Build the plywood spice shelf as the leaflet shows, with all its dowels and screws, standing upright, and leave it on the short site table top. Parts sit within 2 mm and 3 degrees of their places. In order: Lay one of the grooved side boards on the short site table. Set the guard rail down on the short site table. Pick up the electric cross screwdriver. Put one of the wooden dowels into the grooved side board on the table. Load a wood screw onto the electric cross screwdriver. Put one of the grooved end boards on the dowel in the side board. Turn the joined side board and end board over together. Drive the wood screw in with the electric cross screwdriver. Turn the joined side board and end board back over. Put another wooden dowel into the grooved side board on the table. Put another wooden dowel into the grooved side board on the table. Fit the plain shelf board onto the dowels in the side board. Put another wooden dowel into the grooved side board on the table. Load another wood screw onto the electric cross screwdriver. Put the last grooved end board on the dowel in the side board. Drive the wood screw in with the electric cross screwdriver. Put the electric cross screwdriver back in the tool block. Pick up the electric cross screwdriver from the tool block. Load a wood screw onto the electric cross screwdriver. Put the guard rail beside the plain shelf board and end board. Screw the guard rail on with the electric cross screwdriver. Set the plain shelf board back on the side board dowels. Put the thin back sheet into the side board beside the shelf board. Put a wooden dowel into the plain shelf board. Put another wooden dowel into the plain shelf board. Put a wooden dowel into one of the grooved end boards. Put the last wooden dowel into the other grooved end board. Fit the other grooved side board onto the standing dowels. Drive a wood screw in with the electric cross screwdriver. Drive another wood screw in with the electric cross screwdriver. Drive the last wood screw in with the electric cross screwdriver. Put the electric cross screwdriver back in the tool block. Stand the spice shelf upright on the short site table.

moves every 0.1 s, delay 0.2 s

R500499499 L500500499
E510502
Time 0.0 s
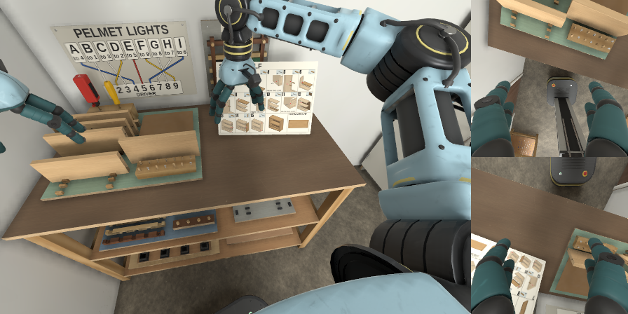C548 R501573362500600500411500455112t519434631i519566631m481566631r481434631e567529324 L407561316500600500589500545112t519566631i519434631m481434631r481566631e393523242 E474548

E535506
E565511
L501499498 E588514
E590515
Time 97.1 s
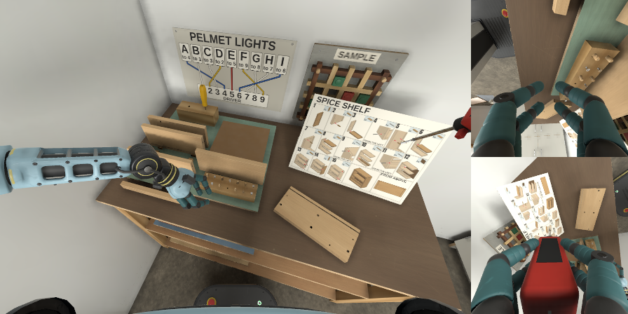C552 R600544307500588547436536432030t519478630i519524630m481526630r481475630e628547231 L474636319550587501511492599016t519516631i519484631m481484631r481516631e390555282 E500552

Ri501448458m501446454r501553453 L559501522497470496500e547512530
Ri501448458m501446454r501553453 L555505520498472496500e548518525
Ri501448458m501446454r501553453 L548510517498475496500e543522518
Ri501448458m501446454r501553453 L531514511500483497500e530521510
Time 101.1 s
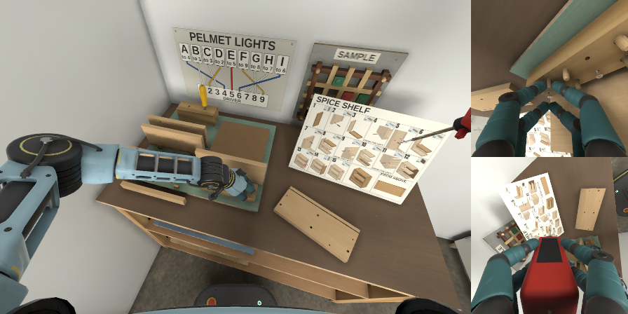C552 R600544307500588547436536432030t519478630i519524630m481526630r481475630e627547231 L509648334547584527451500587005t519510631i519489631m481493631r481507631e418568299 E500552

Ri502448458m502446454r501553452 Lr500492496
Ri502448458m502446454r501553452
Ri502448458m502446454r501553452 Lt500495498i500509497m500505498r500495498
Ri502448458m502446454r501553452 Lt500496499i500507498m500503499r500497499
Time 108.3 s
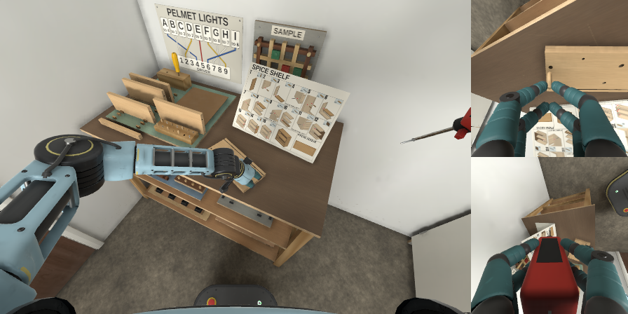C552 R600545307500588547436536432030t519478630i519524630m481526630r481475630e627547231 L514648345542584535435500576004t519510631i519490631m481494631r481506631e426570300 E500552

Ri502448459m502446454r502553451 L498506499
Ri502448459m502446454r502553451
Ri502448459m502446454r502553451 L499501499
Ri502448459m502446454r502553451
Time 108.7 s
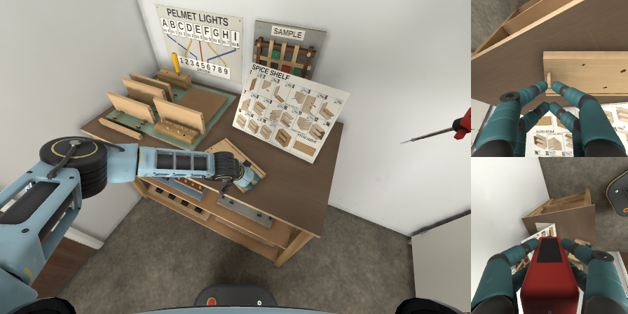C552 R600545307500588547436536432030t519478630i519524630m481526630r481475630e627547231 L514651345541584536435499576004t519510631i519490631m481494631r481506631e427571300 E500552

Ri502448459m502446454r502553451
Ri502448459m502446454r502553451
Ri502448459m502446454r502553451
Ri502448459m502446454r502553451 L499501499
Ri502448459m502446454r502553451
Ri502448459m502446454r502553451
Ri502448459m502446454r502553451
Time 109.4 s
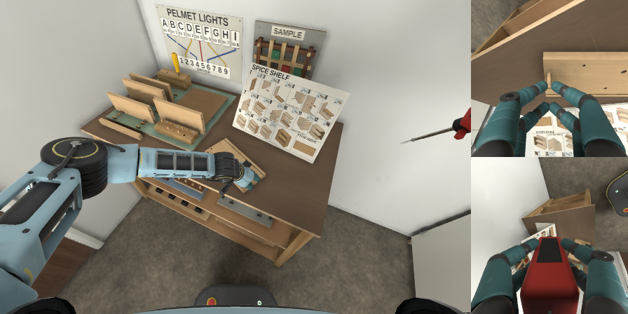C552 R600545307500588547436536432030t519478630i519524630m481526630r481475630e627547231 L514651345541584536435499576004t519510631i519490631m481494631r481506631e427572300 E500552

Ri502448459m502446454r502553451
Ri502448459m502446454r502553451
Ri502448459m502446454r502553451 L499499499500500500500i499507497
Ri502448459m502446454r502553451 Li499507497
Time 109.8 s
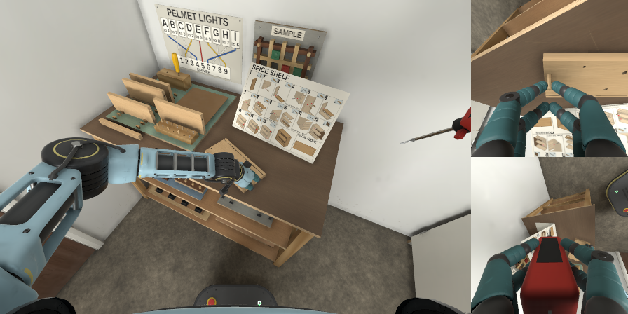C552 R600545307500588547436536432030t519478630i519524630m481526630r481475630e627547231 L514652345541584536435499576004t519510631i519490631m481494631r481506631e427572300 E500552

Ri502448459m502446454r502553451 Li499507497
Ri502448459m502446454r502553451 Lt500498499i500504498m500502499r500498499
Ri502448459m502446454r502553451 Lt500501500i500501500m500501500r500501500
Ri502448459m502446454r502553451 Lt500502500i500498500m500498500r500502500
Ri502448459m502446454r502553451 Lt500504500i500496500m500495500r500504500
Ri502448459m502446454r502553451 Lt500507500i500492500m500491500r500508500
Ri502448459m502446454r502553451 Lt500505499i500494499
Ri502448459m502446454r502553451 Li500497499r500506500
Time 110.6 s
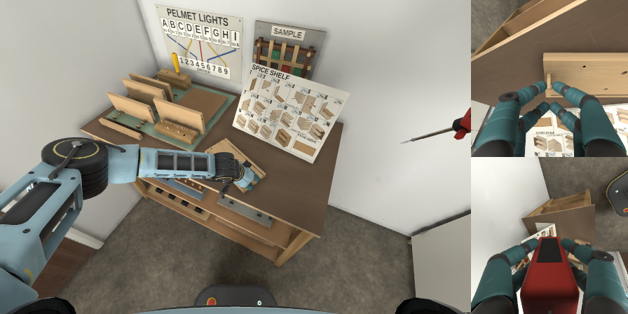C552 R600545307500588547436536432030t519478630i519524630m481526630r481475630e627547231 L514652345541584536435499576008t519512632i519488632m481492631r481509631e427572300 E500552

Ri502448459m502446454r502553451 Lm500497500
Ri502448459m502446454r502553451 L499494498
Ri502448459m502446454r502553451 L499485498
Ri502448459m502446454r502553451 L497481500502500498500
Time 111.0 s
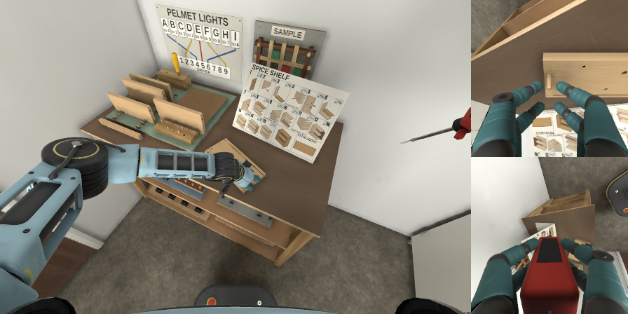C552 R600545307500588547436536432030t519478630i519524630m481526630r481475630e627547231 L514652345541584536435499576018t519517631i519483631m481484631r481516631e427572300 E500552

Ri502448459m502446454r502553451 L494485503504499494500
Ri502448459m502446454r502553451 L492493506506499491500
Ri502448459m502446454r502553451 L490500507507499490500
Ri502448459m502446454r502553451 L492504505506500492500
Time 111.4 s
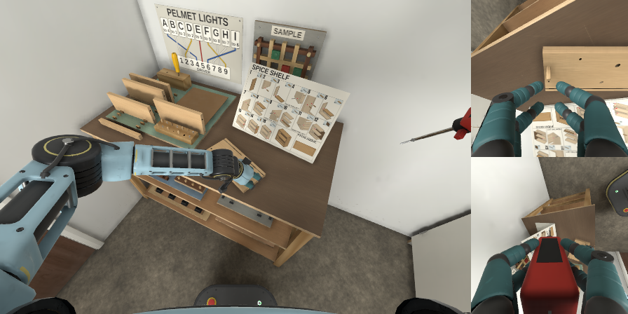C552 R600545307500588547436536432030t519478630i519524630m481526630r481475630e627547231 L513647346543582538435499576018t519517631i519483631m481484631r481516631e424570300 E500552

Ri502448459m502446454r502553451 L495506502504500495500
Ri502448459m502446454r502553451 L498508500e500506498
Ri502448459m502446454r502553451 L499510499e503505499
Ri502448459m502446454r502553451 L500510499e505505500
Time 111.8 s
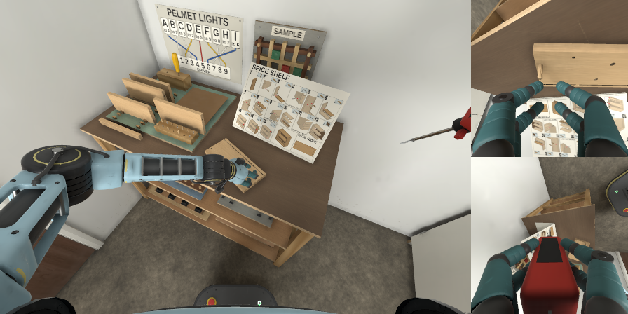C552 R600545307500588547436536432030t519478630i519524630m481526630r481475630e627547231 L511648348550575543434500576018t519517631i519483631m481484631r481516631e419574297 E500552

Ri502448459m502446454r502553451 L499512500i500500501e504506499
Ri502448459m502446454r502553451 L498512500e505507499
Ri502448459m502446454r502553451 L498512501e505507499
Ri502448459m502446454r502553451 L498511501i500498502e504506499
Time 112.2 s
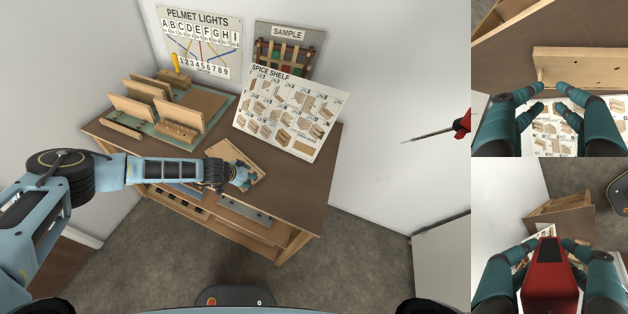C552 R600544307500588547436536432030t519478630i519524630m481526630r481475630e627547231 L511650349551574543435500576016t519517631i519485630m481484631r481516631e420576298 E500552

Ri502448459m502446454r502553451 L497510501e503506499
Ri502448459m502446454r502553451 Li500497503e502505499
Ri502448459m502446454r502553451 Li500496503
Ri502448459m502446454r502553451 Li500495504
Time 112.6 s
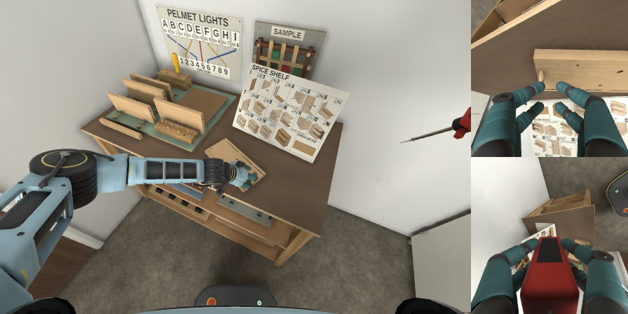C552 R600544307500588547436536432030t519478630i519524630m481526630r481475630e627547232 L512651349551574543435501576015t519517631i519486629m481484631r481516631e421576298 E500552

Ri502448459m502446454r502553451
Ri502448459m502446454r502553451 Li500494504
Ri502448459m502446454r502553451 Li500494504
Ri502448459m502446454r502553451 Li500493504
Ri502448459m502446454r502553451 L496505502
Ri502448459m502446454r502553451 L495497503502499501500i500492504
Ri502448459m502446454r502553451 L495488503
Ri502448459m502446454r502553451 L497478502e494489502
Ri502448459m502446454r502553451 L499476500502500500500i500499500e495486503
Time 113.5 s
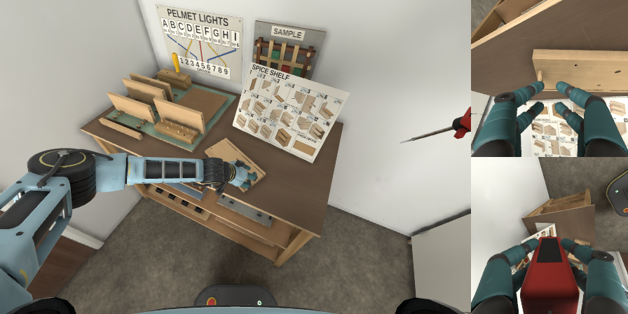C552 R600544307500588547436536432030t519478630i519524630m481526630r481475630e627547232 L511650349550575543434501575018t519517631i519483632m481484631r481516631e420576298 E500552

Ri502448459m502446454r502553451 L499483497i500503497
Ri502448459m502446454r502553451 Li500505497
Ri502448459m502446454r502553451
Ri502448459m502446454r502553451
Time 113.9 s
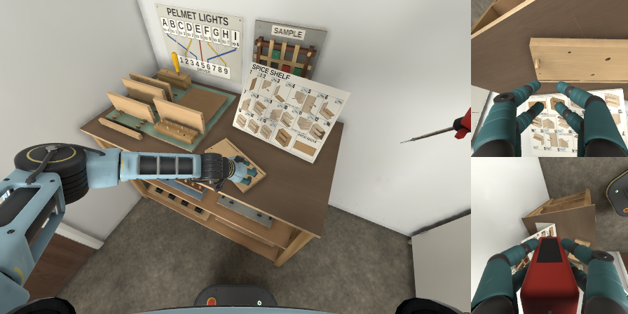C552 R600544307500588547436536432030t519478630i519524630m481526630r481475630e627546230 L510645349550574545434499575022t519517631i519479634m481484631r481516631e418572297 E500552

Ri502448459m502446454r502553451 L499500500
Ri502448459m502446454r502553451
Ri502448459m502446454r502553451
Ri502448459m502446454r502553451 B505504497
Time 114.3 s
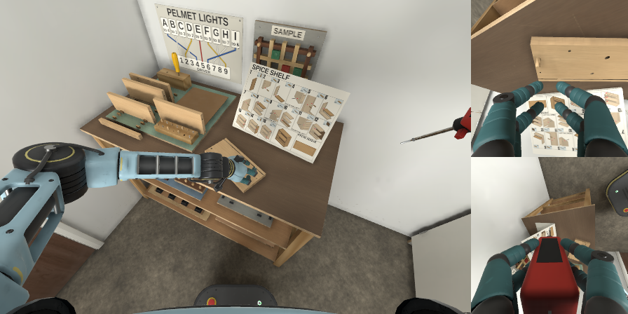C552 R600544307500588547436536432030t519478630i519524630m481526630r481475630e627547231 L510644349550574545434499575018t519517631i519483631m481484631r481516631e418572297 E500552

Ri502448459m502446454r502553451 B514512492
Ri502448459m502446454r502553451 B524521486
Ri502448459m502446454r502553451 B532529482
Ri502448459m502446454r502553451 B539535478
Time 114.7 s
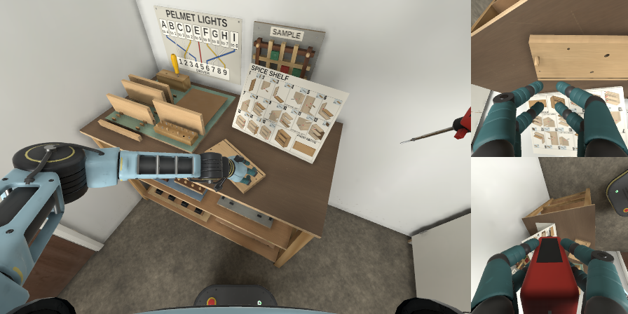C552 R600545307500588547436536432030t519478630i519524630m481526630r481475630e626547233 L510643350550574545434498575018t519517631i519483631m481484631r481516631e416572299 E500552

Ri502448459m502446453r502553450 B545539474
Ri502448459m502446453r502553450 B549542472
Ri502448459m502446453r502553450 B550543472
Ri502448459m502446453r502553450 B548542472
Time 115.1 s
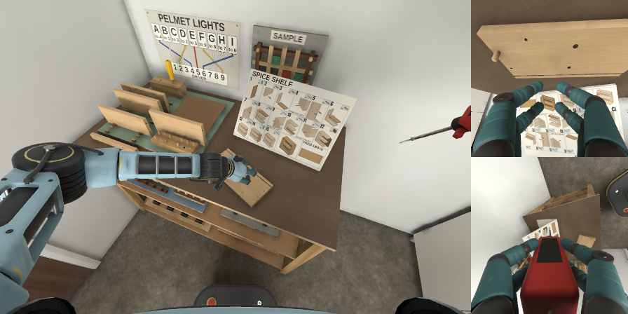C552 R600544307500588547436536432030t519478630i519524630m481526630r481475630e628547232 L510644349550574545434499575018t519517631i519483631m481484631r481516631e418572298 E500552

Ri502448459m502446453r502553450 B545539474
Ri502448459m502446453r502553450 B540534477
Ri502448459m502446453r502553450 B532528482
Ri502448459m502446453r502553450 B523521487
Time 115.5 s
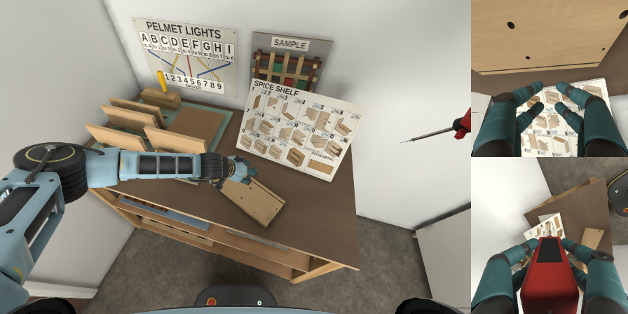C552 R600545307500588547436536432030t519478630i519524630m481526630r481475630e626547231 L511644349550574545434499575018t519517631i519483631m481484631r481516631e417572300 E500552

Ri502448459m502446453r502553450 B514512492
Ri502448459m502446453r502553450
Ri502448459m502446453r502553450
Ri502448459m502446453r502553450
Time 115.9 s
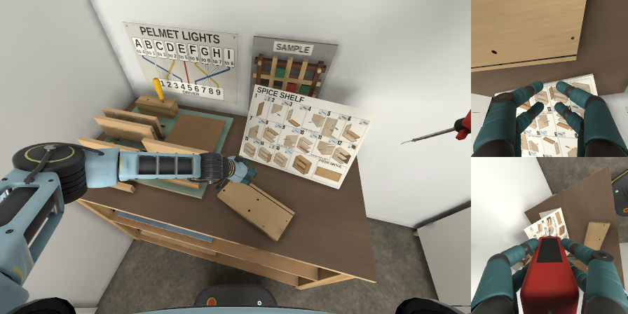C552 R601544306500588547436536432030t519478630i519524630m481526630r481475630e628547229 L511644348550574545434499575018t519517631i519483631m481484631r481516631e419572296 E500552

Ri502448459m502446453r502553450
Ri502448459m502446453r502553450
Ri502448459m502446453r502553450
Ri502448459m502446453r502553450
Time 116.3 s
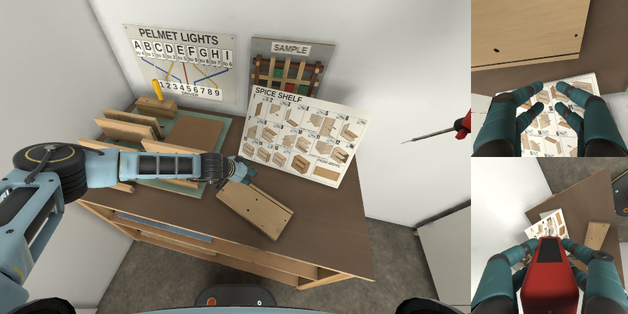C552 R600545307500588547436536432030t519478630i519524630m481526630r481475630e627547231 L510644349550574545434499575018t519517631i519483631m481484631r481516631e417572298 E500552

Ri502448459m502446453r502553450
Ri502448459m502446453r502553450
Ri502448459m502446453r502553450
Ri502448459m502446453r502553450
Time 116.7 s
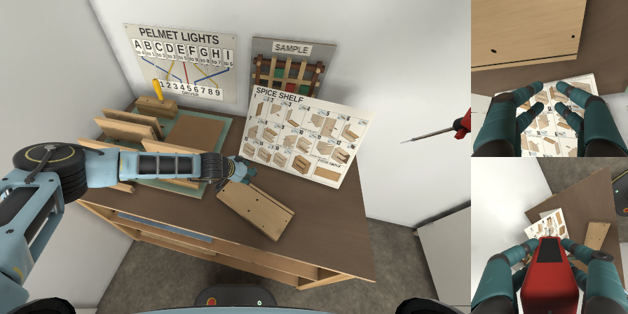C552 R600544307500588547436536432030t519478630i519524630m481526630r481475630e627547230 L510644349550574545434499575018t519517631i519483631m481484631r481516631e418572297 E500552

Ri502448459m502446453r502553450
Ri502448459m502446453r502553450 L498499499t500504500i500496499m500495500r500505500
Ri502448459m502446453r502553450 L491496501500503503500t500508500i500492499m500491500r500509500
Ri502448459m502446453r502553450 L480493504499508506500i500492500m500492500
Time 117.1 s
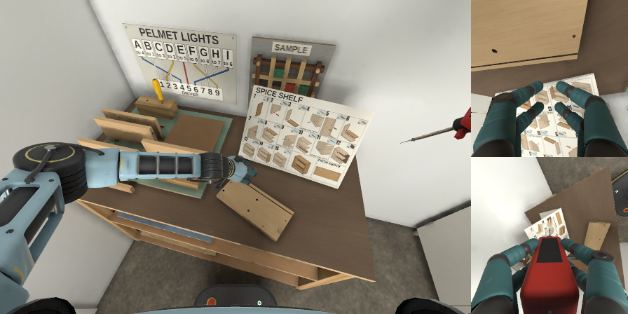C552 R600544307500588547436536432030t519478630i519524630m481526630r481475630e627547231 L510644349550574545434499575018t519517631i519483631m481484631r481516631e418572297 E500552

Ri502448459m502446453r502553450 L464488509497514511500
Ri502448459m502446453r502553450 L450483514496519515500
Ri502448459m502446453r502553450 L441479518495521518500
Ri502448459m502446453r502553450 L439476519495523519500
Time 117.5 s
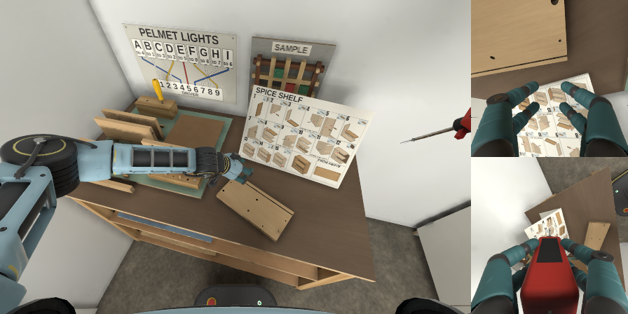C552 R600545307500588547436536432030t519478630i519524630m481526630r481475630e627547231 L505642350549578540440496580032t519525631i519476631m481476631r481524631e415566299 E500552

Ri502448459m502446453r502553450 L439476517495524519500
Ri502448459m502446453r502553450 L440476516495525519500
Ri502448459m502446453r502553450 L439478516494525519500
Ri502448459m502446453r502553450 L440478517494525520500
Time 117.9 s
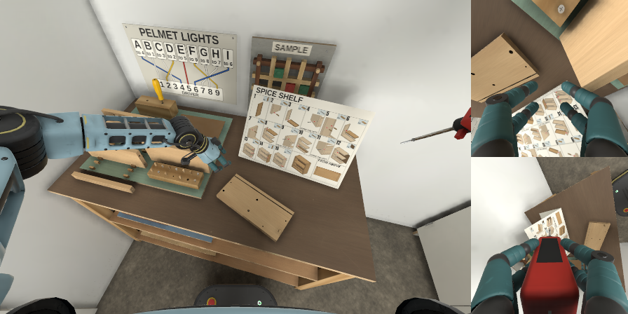C552 R600544307500588547436536432030t519478630i519524630m481526630r481475630e627547231 L487636356540588527461490591034t519525631i519475631m481475631r481525631e410553298 E500552

Ri502448459m502446453r502553450 L439478517494524520500
Ri502448459m502446453r502553450 L439478516495524520500
Ri502448459m502446453r502553450 L440481516495524519500
Ri502448459m502446453r502553450 L443486515495523519500
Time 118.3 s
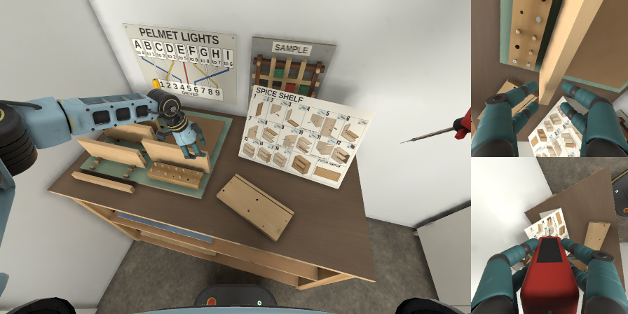C552 R600544307500588547436536432030t519478630i519524630m481526630r481475630e627547230 L464628362522597510495491599034t519525631i519475631m481475631r481525631e409550297 E500552

Ri502448459m502446453r502553450 L458496511497516514500
Ri502448459m502446453r502553450 L476506505498509508500
Ri502448459m502446453r502553450 L491510500
Ri502448459m502446453r502553450 L497507499500501502500
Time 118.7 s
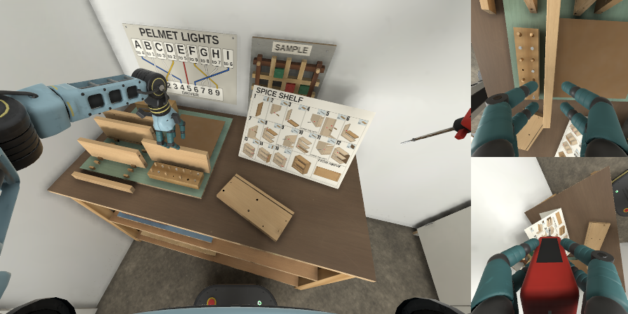C552 R600544307500588547436536432030t519478630i519524630m481526630r481475630e627547230 L444623367504600501522498597034t519525631i519475631m481475631r481525631e412548299 E500552

Ri502448459m502446453r502553450
Ri502448459m502446453r502553450
Ri502448459m502446453r502553450
Ri502448459m502446453r502553450
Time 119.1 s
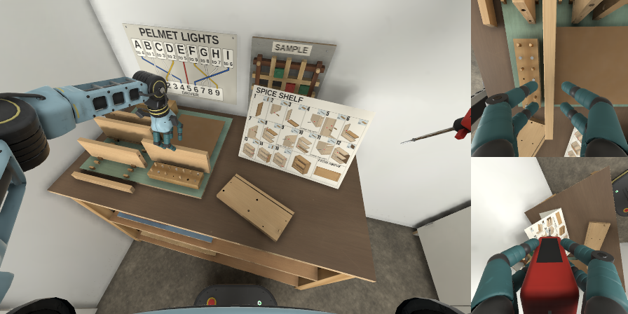C552 R600544307500588547436536432030t519478630i519524630m481526630r481475630e627547230 L442626367500600500525500597034t519525631i519475631m481475631r481525631e413550299 E500552

Ri502448459m502446453r502553450 L499507498
Ri502448459m502446453r502553450 L499518498
Ri502448459m502446453r502553450 L498526498
Ri502448459m502446453r502553450 L498527498501500500500
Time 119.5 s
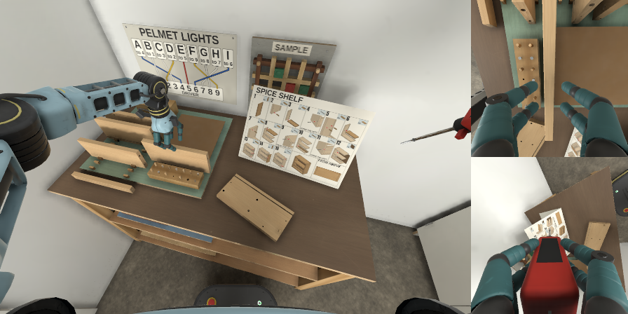C552 R600544307500588547436536432030t519478630i519524630m481526630r481475630e627547230 L442627368500600500525500597034t519525631i519475631m481475631r481525631e414550299 E500552

Ri502448459m502446453r502553450 L498520499
Ri502448459m502446453r502553450
Ri502448459m502446453r502553450
Ri502448459m502446453r502553450 Lt500497500i500504500m500503500r500497500
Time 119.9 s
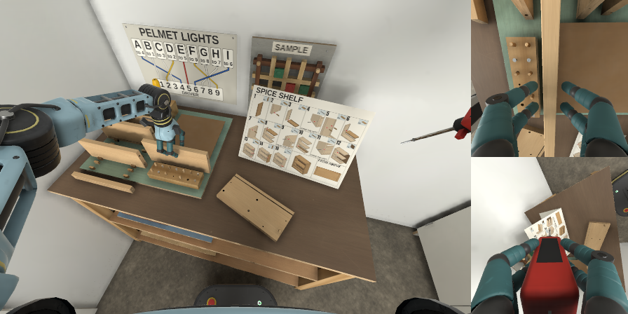C552 R600544307500588547436536432030t519478630i519524630m481526630r481475630e627547230 L442636367500600501525500597034t519525631i519475631m481475631r481525631e415554300 E500552

Ri502448459m502446453r502553450 Lt500496500i500505500m500505500r500496500
Ri502448459m502446453r502553450 Li500505500r500496500
Ri502448459m502446453r502553450 Lt500496500i500505500m500505500r500496500
Ri502448459m502446453r502553450 Lt500496500i500505500m500505500r500496500
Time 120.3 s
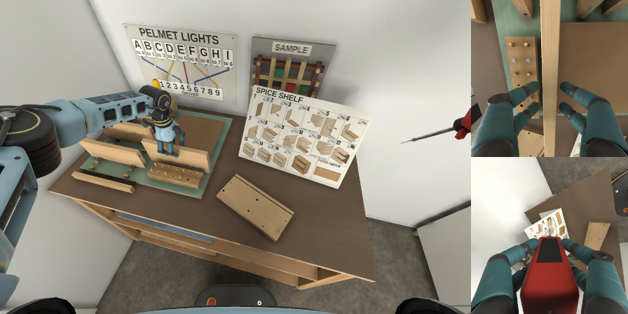C552 R600544307500588547436536432030t519478630i519524630m481526630r481475630e627547230 L442636367500600501525499597028t519522631i519478631m481478631r481523631e415555300 E500552

Ri502448459m502446453r502553450 Li500505500m500505500r500496500
Ri503448459m502446453r502553450 Lt500496500i500505500m500505500r500496500
Ri503448459m502446453r502553450 Lt500496500i500505500m500505500r500496500
Ri503448459m502446453r502553450 Li500505500m500505500r500496500
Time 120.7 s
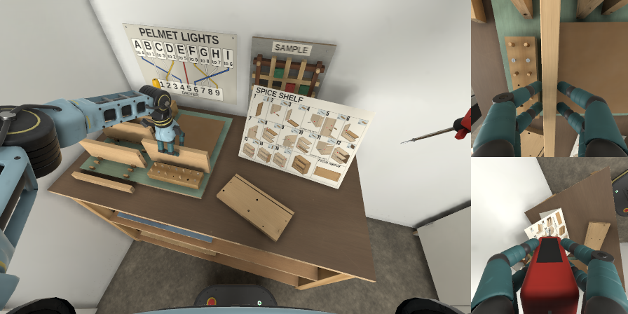C552 R600544307500588547436536432030t519478630i519524630m481526630r481475630e627547230 L442636367500600501525499597019t519519631i519483631m481483631r481519631e415555300 E500552

Ri503448459m502446453r502553450 Lt500501500i500501500m500501500r500500501
Ri503448459m502446453r502553450 Lt500488495i500520490m500520491r500481492
Ri503448459m502446453r502553450 Lt500473484i500540471m500539472r500460473
Ri503448459m502446453r502553450 Lt500462472i500550449m500549450r500449450
Ri503448459m502446453r502553450 Lt500463473i500549450m500548451r500450451
Ri503448459m502446453r502553450 Lt500464475i500548451r500451452
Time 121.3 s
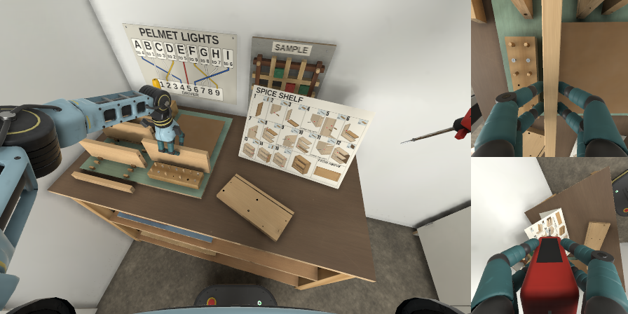C552 R600544307500588547436536432030t519478630i519524630m481526630r481475630e627547230 L442636367500600501525499597012t519515630i519487631m481487631r481515631e415555300 E500552

Ri503448459m502446453r502553450 Lt500465475
Ri503448459m502446453r502553450
Ri503448459m502446453r502553450
Ri503448459m502446453r502553450
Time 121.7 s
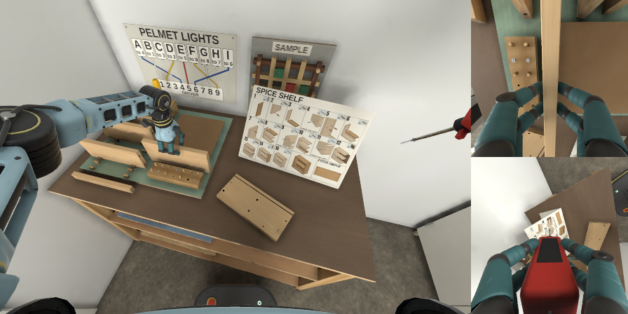C552 R600544307500588547436536432030t519478630i519524630m481526630r481475630e627547230 L442636367500600501525499597010t519514629i519488630m481488630r481514630e415555300 E500552

Ri503448459m502446453r502553450
Ri503448459m502446453r502553450
Ri503448459m502446453r502553450
Ri503448459m502446453r502553450
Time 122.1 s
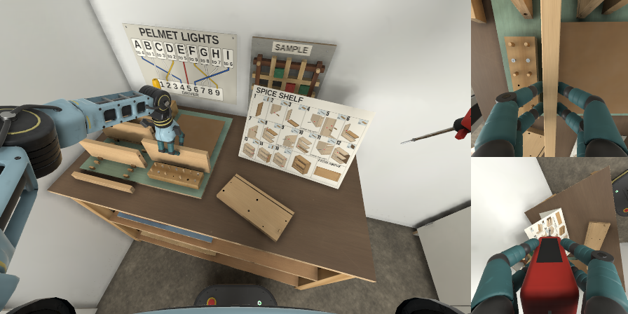C552 R600544307500588547436536432030t519478630i519524630m481526630r481475630e627547230 L442636367500600501525499597010t519514629i519488630m481488630r481514630e415555300 E500552

Ri503448459m502446453r502553450
Ri503448459m502446453r502553450
Ri503448459m502446453r502553450 L500498498
Ri503448459m502446453r502553450
